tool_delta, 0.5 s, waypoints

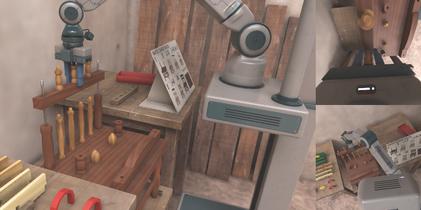R -263 284 861, 0 100 0, 95 0 -30, 32. Base. Camera 1255, 3 38 93, 100 -8 0

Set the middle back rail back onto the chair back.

R499500548500500500468 B500500500
